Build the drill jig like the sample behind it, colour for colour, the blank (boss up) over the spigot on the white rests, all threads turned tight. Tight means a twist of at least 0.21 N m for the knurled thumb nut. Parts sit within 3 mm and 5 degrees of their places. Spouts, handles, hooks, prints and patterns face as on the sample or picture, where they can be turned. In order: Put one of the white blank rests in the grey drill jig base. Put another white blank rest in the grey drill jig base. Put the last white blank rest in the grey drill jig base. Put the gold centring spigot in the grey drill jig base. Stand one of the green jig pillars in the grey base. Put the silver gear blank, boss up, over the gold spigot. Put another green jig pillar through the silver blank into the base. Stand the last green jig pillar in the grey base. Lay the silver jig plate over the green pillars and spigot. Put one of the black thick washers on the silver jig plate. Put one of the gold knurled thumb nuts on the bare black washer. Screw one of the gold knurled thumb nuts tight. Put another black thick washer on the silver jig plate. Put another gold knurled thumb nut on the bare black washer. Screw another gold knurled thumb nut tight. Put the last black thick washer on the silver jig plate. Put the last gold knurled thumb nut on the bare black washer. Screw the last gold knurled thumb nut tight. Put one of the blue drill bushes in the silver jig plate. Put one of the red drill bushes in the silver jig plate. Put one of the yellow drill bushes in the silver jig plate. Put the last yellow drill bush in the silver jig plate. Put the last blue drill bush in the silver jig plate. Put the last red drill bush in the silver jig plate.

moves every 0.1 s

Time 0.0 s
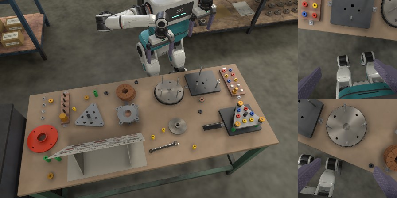C557 R516730471500600500411500455128e442675483 L578723520500600500411500455128e644668555

hold
B500500495
B500500483
B500500467
R499500500 B500500452
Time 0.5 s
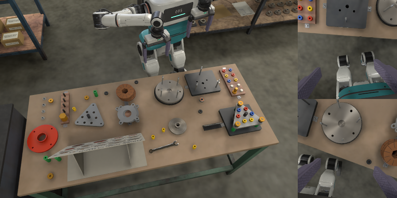C557 R508730472500600500408500461128e438675487 L574723517500600500408500461128e642668549

R498500500 B500500441
L499500500 B500500434
B500500432
B500500434
B500500441
